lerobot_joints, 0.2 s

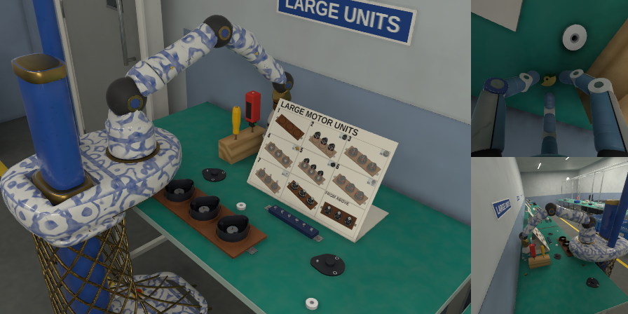R joints 6 60 -8 76 10 45 -102, 608 -106 25, -1 0 -100, 9 100 0, 34, tips 0 -25 147, 22 12 147, -21 12 147. Torso joints 588. Base. Camera -548 -1073 871, 60 62 -51, 72 -69 1
{"j1.pos": 6.0, "j2.pos": 60.3, "j3.pos": -8.1, "j4.pos": 76.2, "j5.pos": 10.2, "j6.pos": 44.6, "j7.pos": -102.0, "grip.pos": 24, "thumb_x.pos": 0.0, "thumb_y.pos": -25.1, "thumb_z.pos": 146.7, "index_x.pos": 21.5, "index_y.pos": 12.4, "index_z.pos": 146.9, "middle_x.pos": -21.5, "middle_y.pos": 12.4, "middle_z.pos": 146.8, "t1.pos": 588.1, "forward.pos": 0.0, "left.pos": 0.0, "turn_left.pos": 0.0}

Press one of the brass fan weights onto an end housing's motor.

{"j1.pos": 6.0, "j2.pos": 60.8, "j3.pos": -8.3, "j4.pos": 76.2, "j5.pos": 10.6, "j6.pos": 44.1, "j7.pos": -100.8, "grip.pos": 24, "thumb_x.pos": 0.0, "thumb_y.pos": -25.0, "thumb_z.pos": 147.0, "index_x.pos": 21.3, "index_y.pos": 12.6, "index_z.pos": 147.1, "middle_x.pos": -21.1, "middle_y.pos": 12.1, "middle_z.pos": 147.0, "t1.pos": 588.1, "forward.pos": 0.1, "left.pos": 0.0, "turn_left.pos": 0.0}
